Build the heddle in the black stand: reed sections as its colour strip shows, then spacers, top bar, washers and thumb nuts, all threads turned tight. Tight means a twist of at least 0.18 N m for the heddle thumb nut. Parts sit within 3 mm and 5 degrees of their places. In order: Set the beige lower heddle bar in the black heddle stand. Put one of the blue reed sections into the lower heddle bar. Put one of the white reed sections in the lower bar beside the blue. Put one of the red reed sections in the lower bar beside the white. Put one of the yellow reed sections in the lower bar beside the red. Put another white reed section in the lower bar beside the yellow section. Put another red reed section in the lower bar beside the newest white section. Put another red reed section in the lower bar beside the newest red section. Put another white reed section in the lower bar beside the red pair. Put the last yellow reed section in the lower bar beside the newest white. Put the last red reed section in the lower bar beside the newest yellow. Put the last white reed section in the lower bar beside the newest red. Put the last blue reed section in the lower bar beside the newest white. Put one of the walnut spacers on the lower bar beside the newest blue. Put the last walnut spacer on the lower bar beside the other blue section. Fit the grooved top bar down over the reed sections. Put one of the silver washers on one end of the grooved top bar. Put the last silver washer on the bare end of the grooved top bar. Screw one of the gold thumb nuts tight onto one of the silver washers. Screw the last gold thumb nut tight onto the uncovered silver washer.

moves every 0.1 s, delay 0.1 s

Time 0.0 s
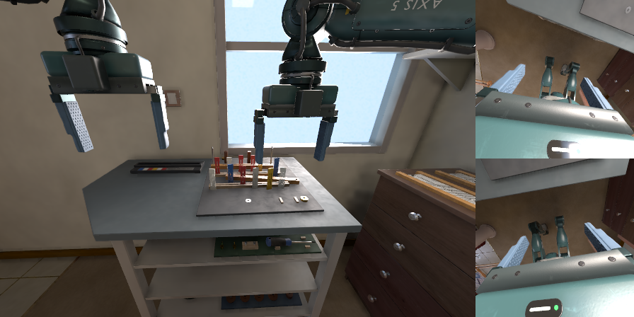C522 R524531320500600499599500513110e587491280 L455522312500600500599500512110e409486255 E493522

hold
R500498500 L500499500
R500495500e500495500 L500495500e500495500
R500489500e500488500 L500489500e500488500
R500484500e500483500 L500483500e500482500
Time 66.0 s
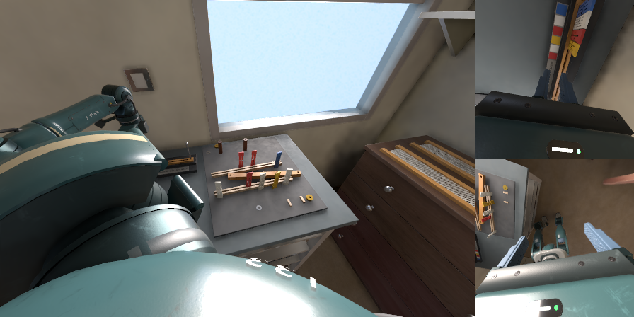C542 R590523264500600500568500427110e594483190 L413602371499600501484499599020e392551298 E547542

L551498478499503499500e500502499
L550499478499503499500e501503502
L551499479500504499500e502500506
L551498479500504500500e504497512
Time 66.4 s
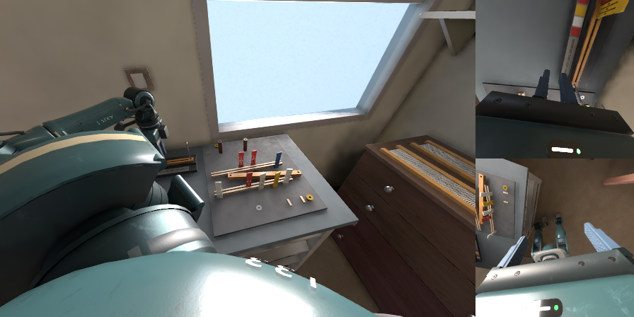C542 R590523264500600500568500427110e594483190 L434601362500600501489499599020e392552299 E547542

L552498478499503500500e506498517
L550498479499503499500e508498520
L550498479500504499500e511497524
L550498479500504499500
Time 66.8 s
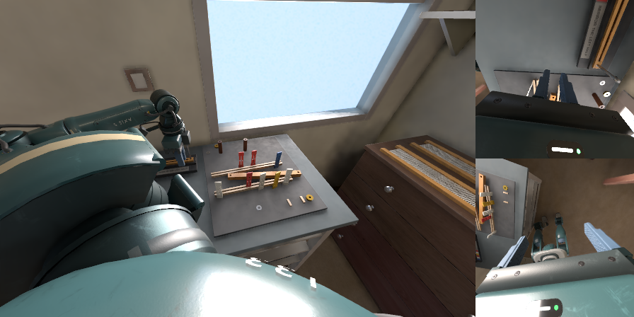C542 R590523264500600500568500427110e594483190 L456600352499600500494500600020e396550308 E547542

L551498479500503499500
L550499479500503500500
L545503481500503500500
L537507484499502499500
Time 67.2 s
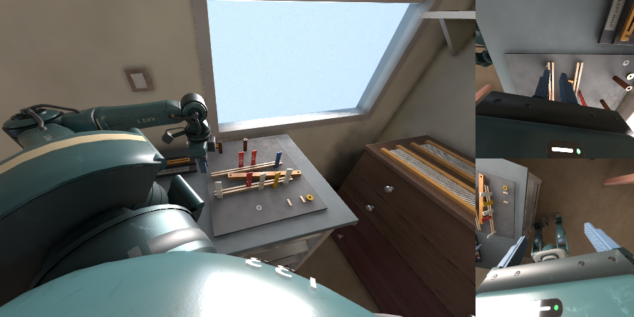C542 R590524264500600500568500427110e594483190 L477600343499600501499499600020e404545323 E547542

L523510490499501499500
L511511495
L503508499
hold
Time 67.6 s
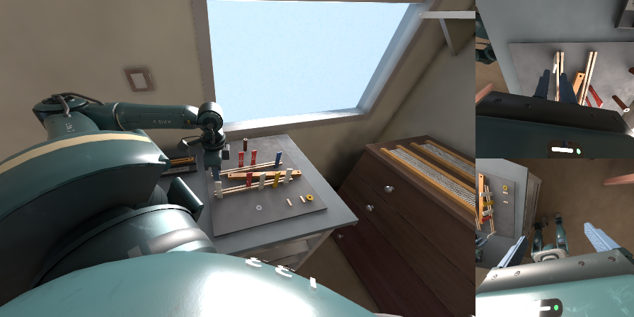C542 R590524264500600500568500427110e594483190 L483604340500600500500500600020e409544328 E547542

hold
hold
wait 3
L500505500500501500500
L499512500
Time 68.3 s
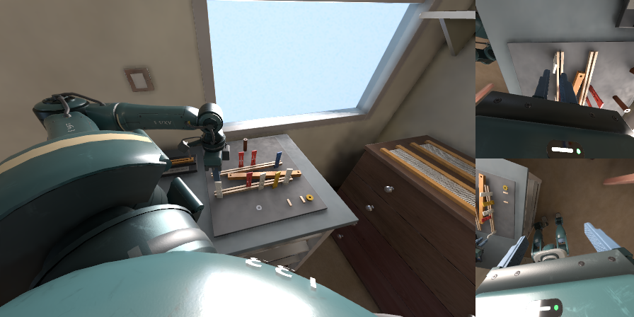C542 R590524264500600500568500427110e594483190 L483605340500600500500500600020e409544328 E547542

L499520500
L500523500
L500521500
L500515500
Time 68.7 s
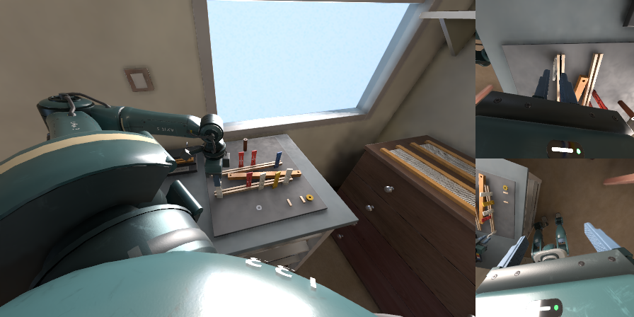C542 R590524264500600500568500427110e594483189 L483614340500600499500501600020e410543329 E547542

L500508500
hold
hold
L500500500501500500480
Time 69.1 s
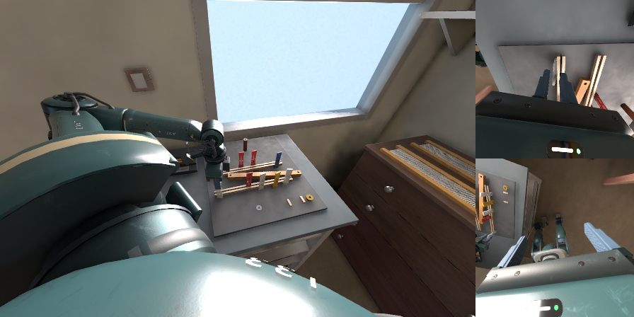C542 R590524264500600500568500427110e594483190 L483616340500600500501500600020e411543329 E547542

hold
hold
hold
hold
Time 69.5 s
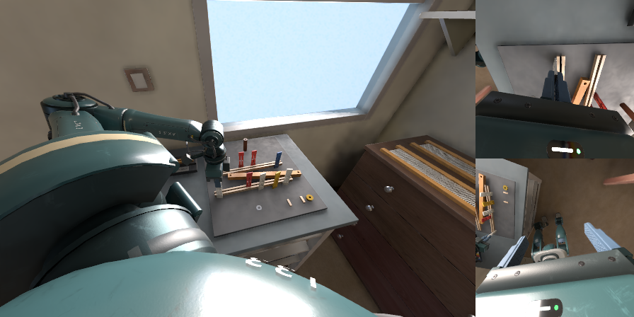C542 R590524264500600500568500427110e594483190 L483616340500600500500500600003e411543329 E547542

hold
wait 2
L500493500
L499486501
L495478502
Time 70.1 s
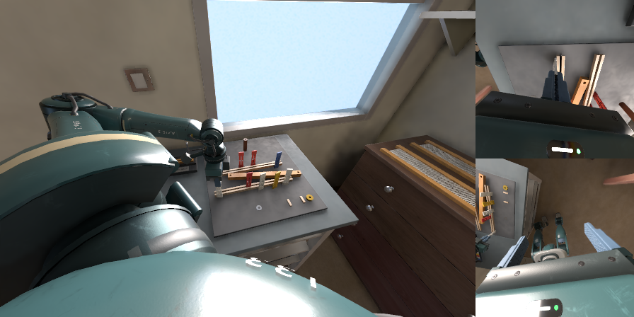C542 R590524264500600500568500427110e594483190 L483613340500600500501500600003e410543329 E547542

L487473506500499500500e488506485
L475479512500498500500e481510477
L463488518499497500500e477511470
L455494521499497501500e478509468
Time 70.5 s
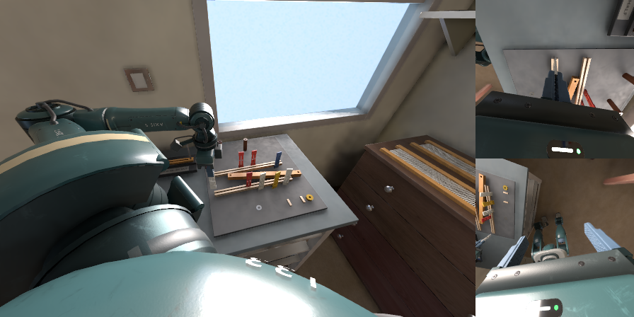C542 R590523264499600500568500427110e594483190 L473604345501600500498500600003e402547319 E547542

L453497523500497501500e481508469
L452498523501496501500e484506471
L451498523500496500500e488505475
L452498523500497500500e491505479
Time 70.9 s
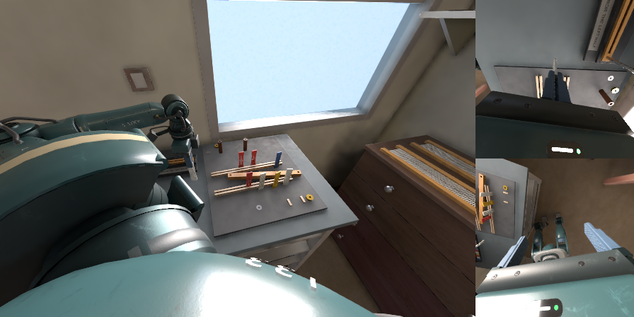C542 R590523264499600500568500427110e594483190 L452603355500600500493500600003e395549306 E547542

L452498523500497501500e493504483
L452498523501496501500e495502487
L452498524500496501500e497500493
L452498523500497500500e499500497
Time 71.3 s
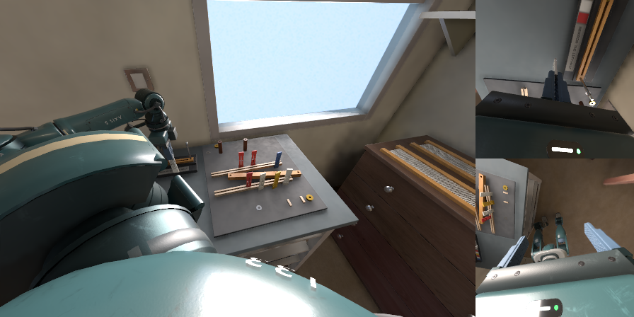C542 R590523264500600500568500427110e594483190 L432602365500600500487500599003e393551301 E547542

L452498523500497500500e500499500
L451498523501496501500e501499503
L453499523501496501500e502497507
L459502521500497501500e504498511
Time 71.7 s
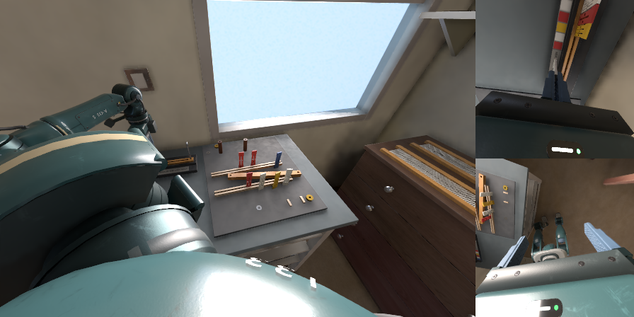C542 R590523264500600500568500427110e594483190 L411601375500600500482500598003e393550302 E547542

L465507518500497501500
L478510512
L490511505
L498507502
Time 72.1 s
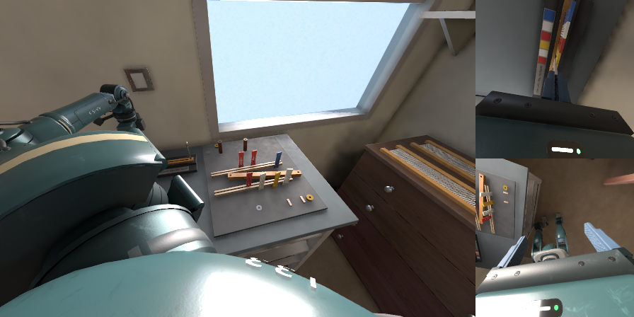C542 R590523264500600500568500427110e594483189 L400605380500600500480500598003e394550305 E547542

hold
hold
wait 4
L500501499
L499503499
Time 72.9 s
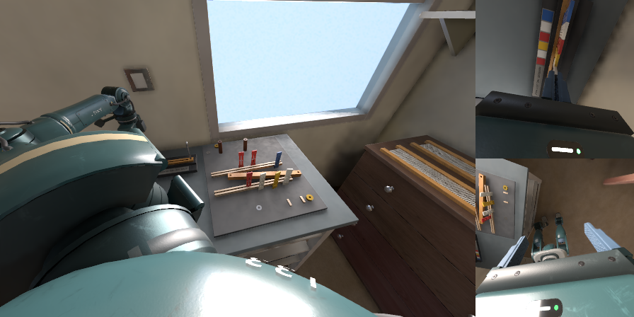C542 R590523264500600500568500427110e594483190 L400606381500600500480500598003e394550305 E547542

L498504499
L498505499
L499506499
L499506500
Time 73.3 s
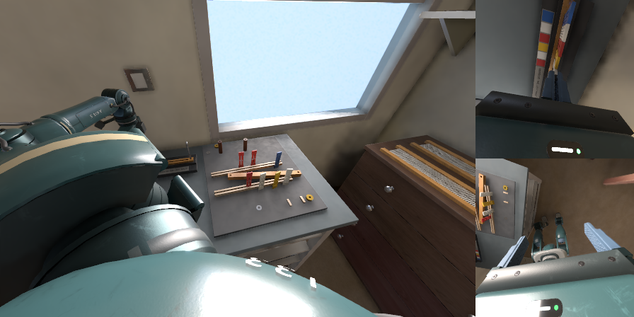C542 R590523264500600500568500427110e594483190 L400608380500600500480500598003e394550305 E547542

L499506500
L499506500
L499505500
L499505500
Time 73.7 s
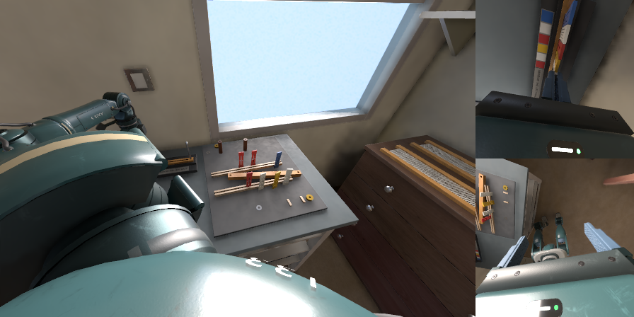C542 R590523264500600500568500427110e594483190 L399610380500600500480500598003e394550305 E547542

L500504500
hold
hold
L500501500500500500513
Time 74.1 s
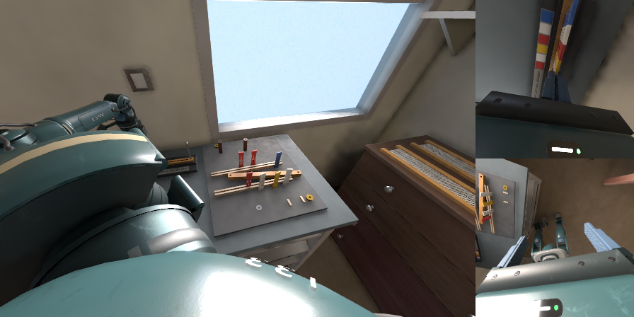C542 R590523264500600500568500427110e594483190 L399611380500600500480500598003e394550305 E547542

hold
hold
hold
hold
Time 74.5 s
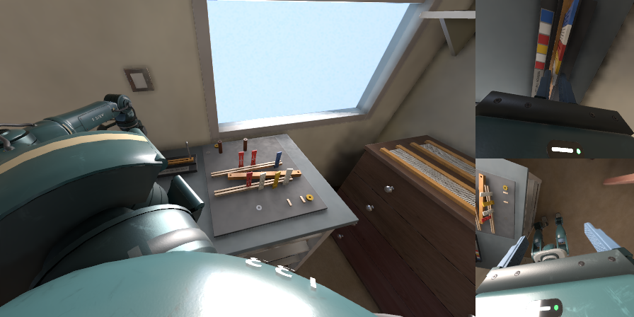C542 R590523264500600500568500427110e594483190 L399612380500600500480500598016e394550305 E547542

hold
hold
hold
hold
L500494500
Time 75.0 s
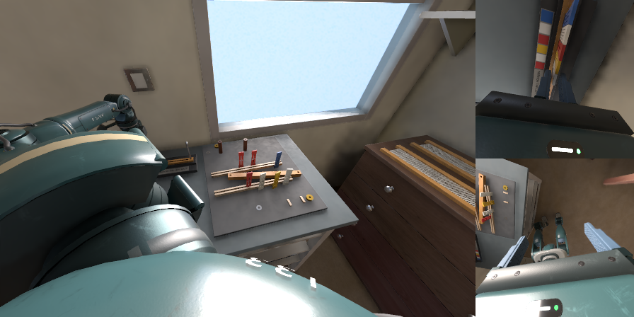C542 R590523264500600500568500427110e594483190 L399612380500600500480500598016e394550305 E547542

L503487500
L511480500e500500500
L521477500500501500504e501500503
L535482501e503500507
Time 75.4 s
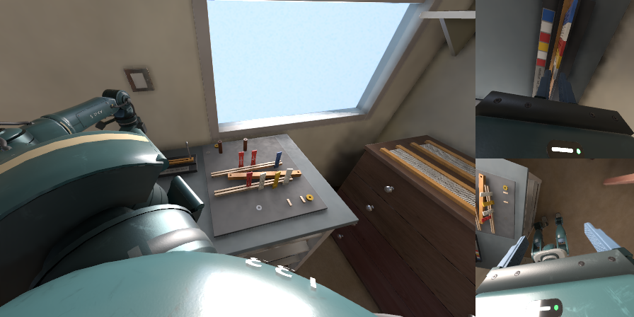C542 R590523264500600500568500427110e594483190 L402605380500600500480500598017e394550305 E547542

L546489502
L551493502500501500500
L552495501
L554495501500501499500
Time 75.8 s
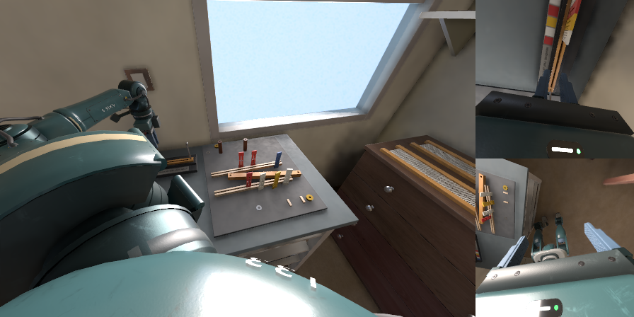C542 R590524264500600500568500427110e594483190 L422600381499600500481499598020e397548311 E547542

L553496501500501499500
L553497502500502500500e514497522
L554499502
L553499502500501499500
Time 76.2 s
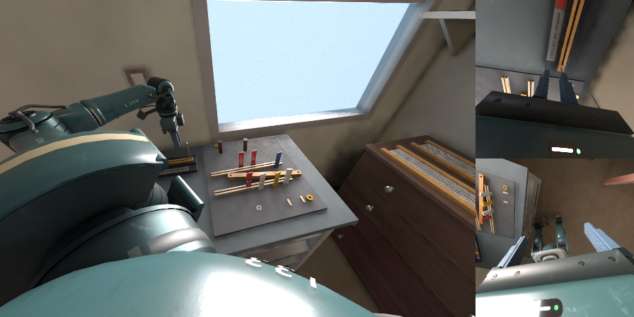C542 R590524264500600500568500427110e594483190 L445599381499600500483499599020e403546321 E547542

L552500501500501499500
L553500501
L553501501500502500500
L554501502
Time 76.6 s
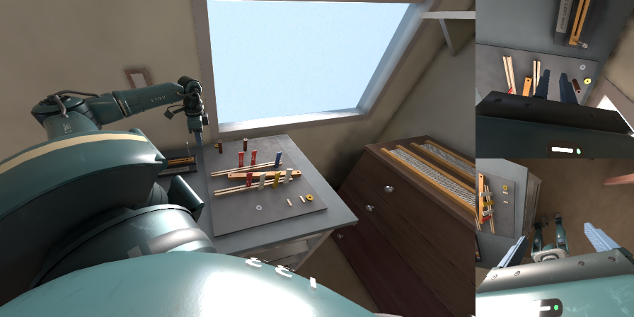C542 R590524264500600500568500427110e594483190 L468599381500600500484500599020e414542332 E547542

L553500502500503500500
L553500502
L552501501
L547505501
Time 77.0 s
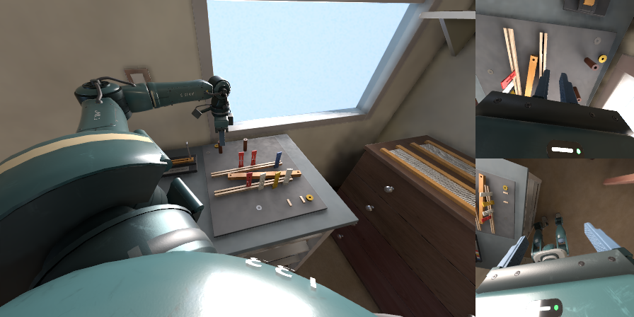C542 R590524264500600500568500427110e594483190 L491599382499600500488500599020e429539343 E547542

L539508501e533494514
L524511501
L511511501
L502508500
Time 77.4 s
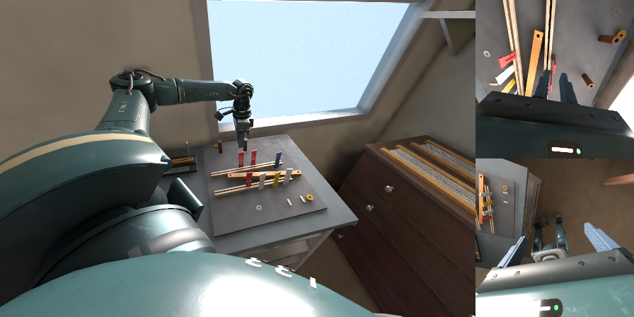C542 R590523264500600500568500427110e594483190 L505603382499600500488500599020e439537347 E547542

hold
hold
hold
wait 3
L500506500
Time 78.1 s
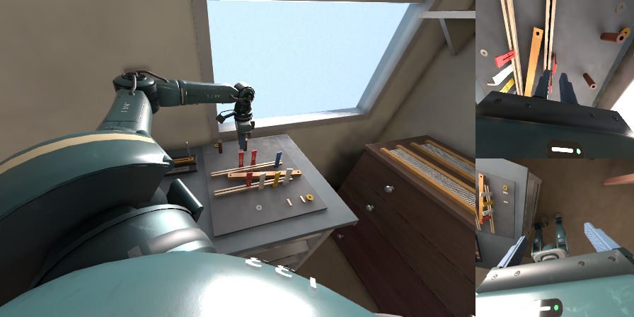C542 R590523264500600500568500427110e594483190 L505604382500600500488500599020e439538347 E547542

L500512500
L499519500
L500523500
L500521499
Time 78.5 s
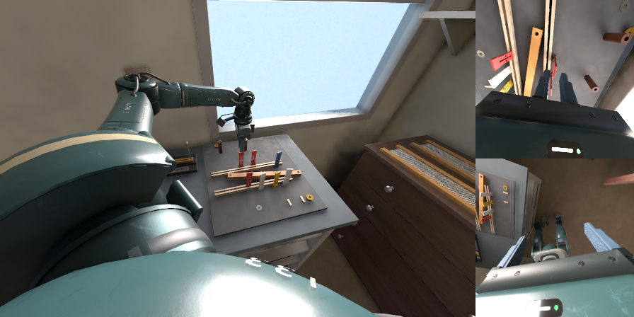C542 R590523264500600500568500427110e594483190 L505610382500600500488500599020e440540348 E547542

L500515500
L500507500
hold
L500500500
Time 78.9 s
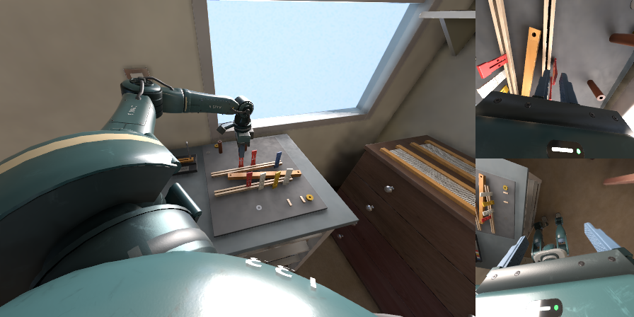C542 R590523264500600500568500427110e594483190 L505616382500600500488500599020e441541348 E547542

L500500500500499500480
hold
L500500500500500500500
hold
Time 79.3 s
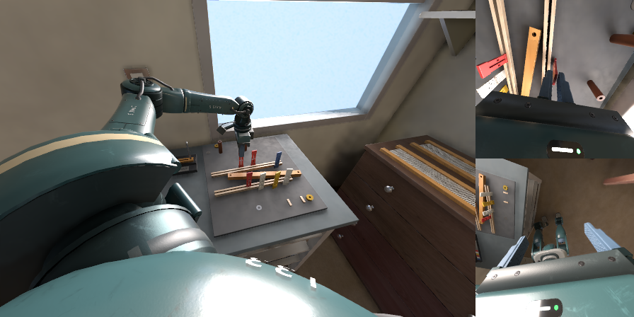C542 R590523264500600500568500427110e594483190 L505616382500600500487500599004e441541348 E547542

hold
hold
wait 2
L500493500
L499485500
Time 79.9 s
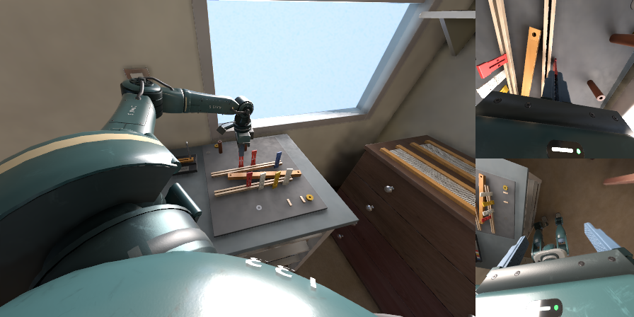C542 R590523264500600500568500427110e594483189 L505615382500600500487500599003e441540348 E547542

L493473500
L484465500
L469465499500499500500
L456470499
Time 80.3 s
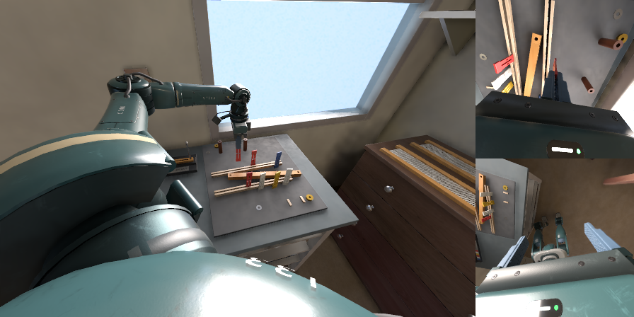C542 R590523264499600500568500427110e594483190 L498601382500600501487499599003e433538345 E547542

L449474499499499500500
L449476500499499500500
L448476500
L448476499500499501500
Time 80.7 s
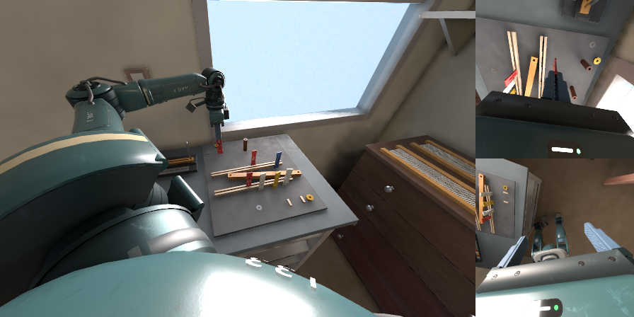C542 R590523264499600500568500427110e594483190 L476591382501600500485500599003e417541335 E547542

L449477499500498501500
L450477500
L448479500500499500500
L446485500500499500500e483514479
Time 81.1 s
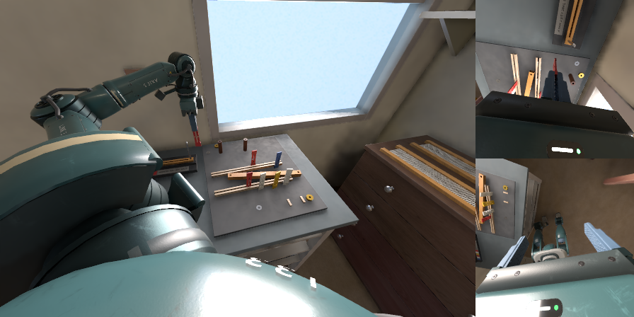C542 R590523264499600500568500427110e594483190 L454581382500600500484500599003e407544325 E547542

L447500499
L449515499499498501500
L450525500499497501500e484503476
L451528500
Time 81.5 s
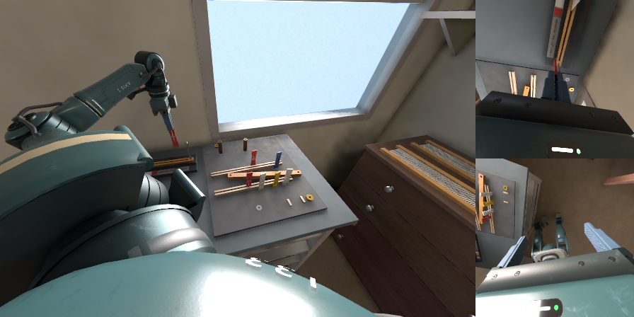C542 R590523264500600500568500427110e594483189 L432585382500600499481501598003e400549316 E547542

L451530499
L453530499501499500500
L458530500
L468528500e496504491
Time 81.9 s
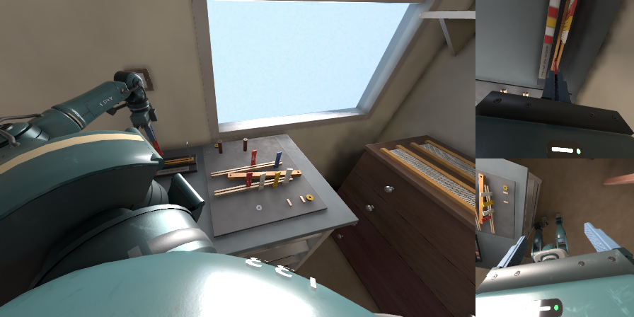C542 R590523264500600500568500427110e594483190 L412598382500600500480500598003e396550308 E547542

L480524500e499506497
L491517500
L497509500
hold
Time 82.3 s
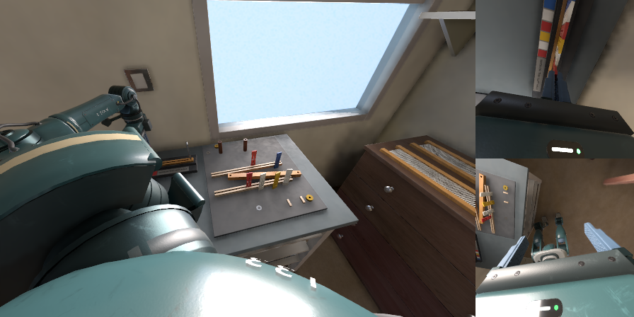C542 R590524264500600500568500427110e594483189 L406606381500600500480500598003e395552307 E547542

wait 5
L500501500
L499503500499500501500
L498504500
L499505500500500501500
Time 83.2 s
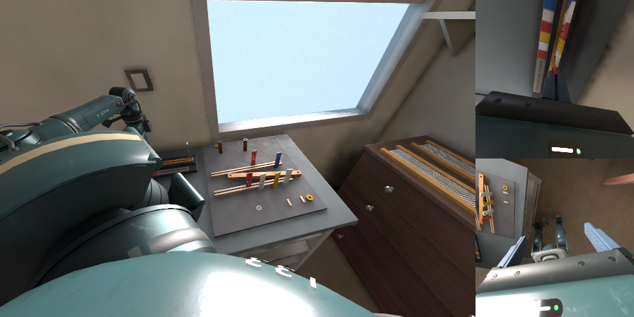C542 R590524264500600500568500427110e594483190 L406607382499600500479500598003e395551307 E547542

L499506499
L499506499
L499505500
L499505500
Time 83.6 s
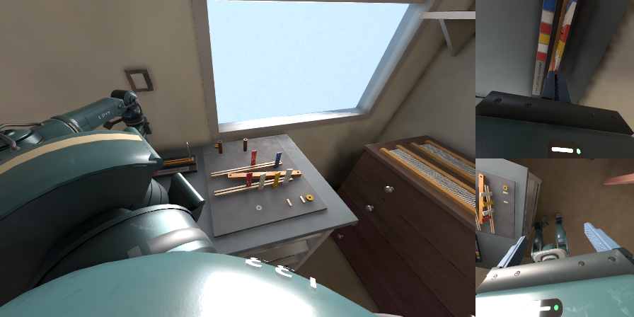C542 R590524264500600500568500427110e594483190 L405609381499600500479500598003e395551307 E547542

L499505500
L500505499
L500504500
hold
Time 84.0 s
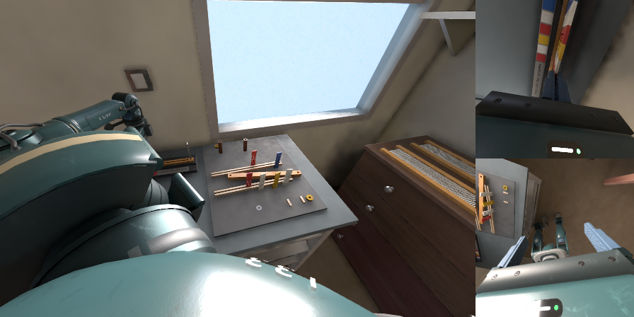C542 R590524264500600500568500427110e594483189 L405611381499600500479500598003e395552307 E547542

hold
hold
L500501500500500500513
hold
hold
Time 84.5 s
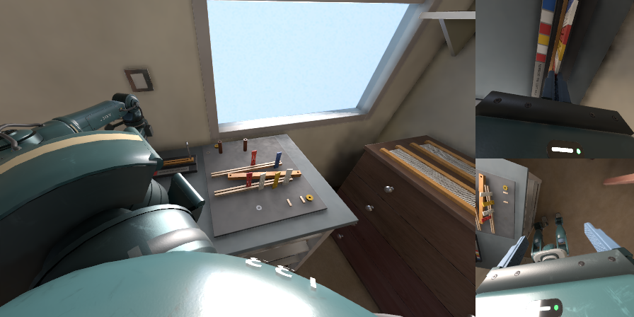C542 R590524264500600500568500427110e594483190 L405612381499600500479500598010e395552307 E547542

hold
hold
hold
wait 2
L501494500
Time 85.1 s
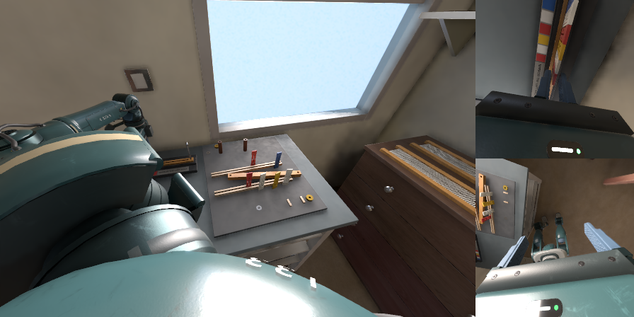C542 R590524264500600500568500427110e594483189 L405612381499600500479500598016e395552307 E547542

L503487499
L511480497
L522478494500500500504e499501498
L537484490e500502500
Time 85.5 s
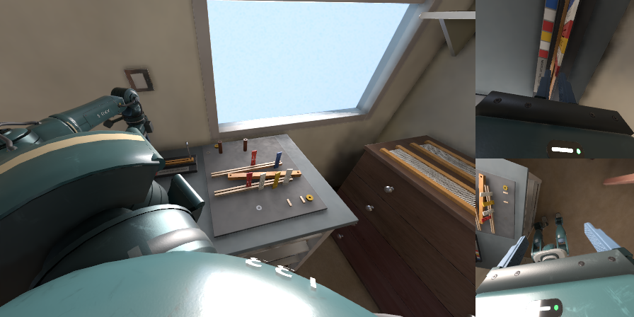C542 R590524264500600500568500427110e594483190 L410604380499600500480500598020e395551306 E547542

L547493487e501502502
L553497486e502501504
L553498486
L554499486500499499500
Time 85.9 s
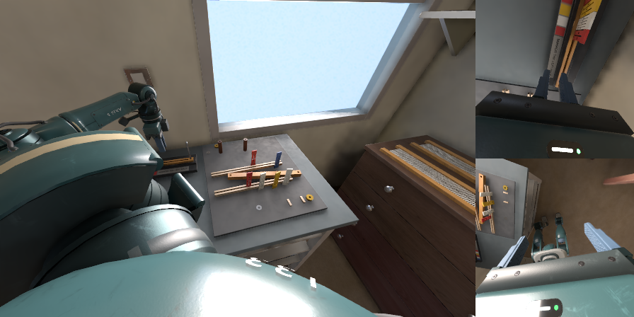C542 R590523264500600500568500427110e594483190 L431601374499600500479499598020e396551308 E547542

L554499486
L554498485500498499500e510497518
L553498486500498499500e513496522
L553498486e516494525
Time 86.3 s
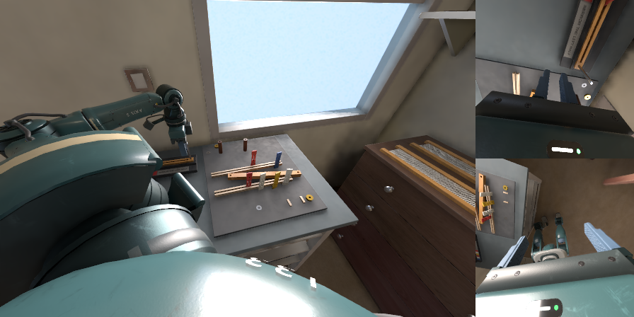C542 R590524264500600500568500427110e594483190 L454601368499600501477499597020e400549316 E547542

L554499485
L554498486
L553499485
L554498486
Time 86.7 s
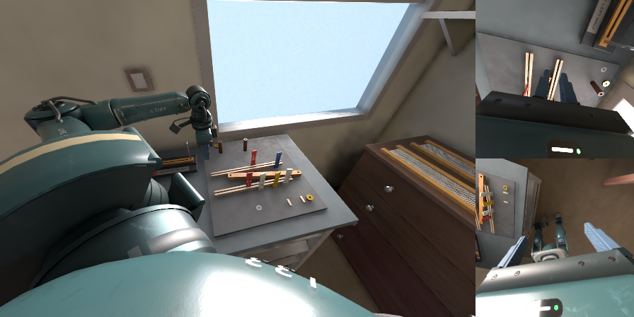C542 R590523264500600500568500427110e594483190 L477600361499600500477500597020e410544328 E547542

L554498486
L553498486
L553498486
L548502487
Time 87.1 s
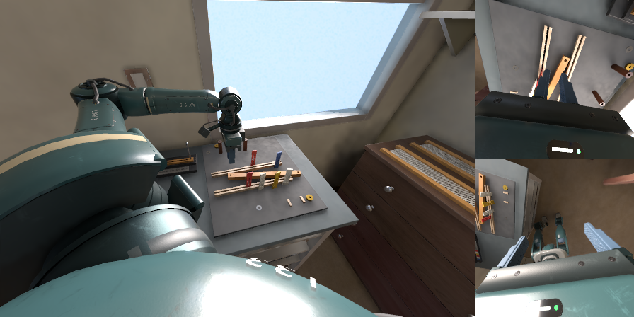C542 R590524264500600500568500427110e594483190 L500600355499600500477500597020e427538341 E547542

L540507489e536490517
L525511493
L512511498
L503508499
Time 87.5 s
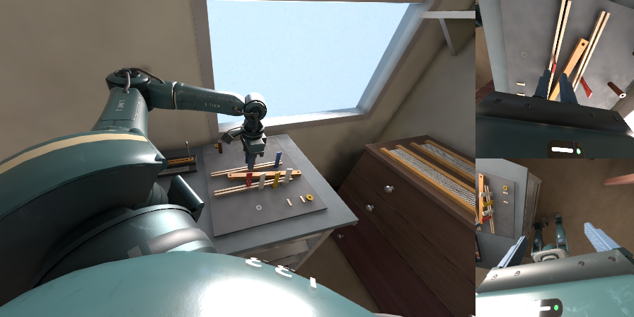C542 R590524264500600500568500427110e594483190 L512604352499600500477500597020e438536347 E547542

hold
L500500500
hold
hold
hold
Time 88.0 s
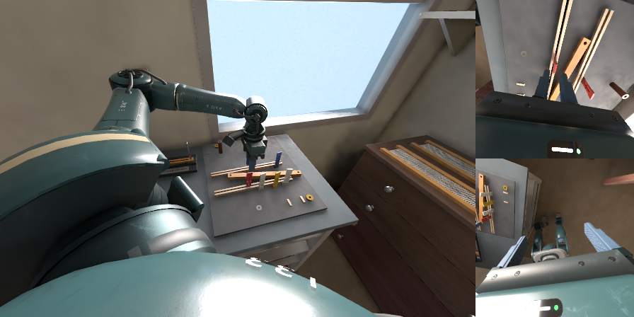C542 R590524264500600500568500427110e594483190 L512604352500600500477500597020e438536347 E547542

hold
L500506500500499500500
L499512500
L499519500
L500523500
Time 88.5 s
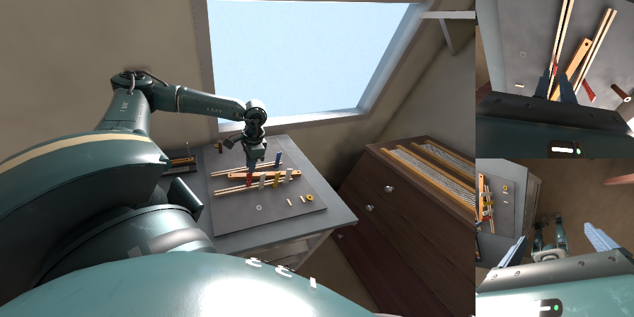C542 R590524264500600500568500427110e594483190 L512609352500600500476500597020e439537347 E547542

L500521500
L500515501
L500508500
hold
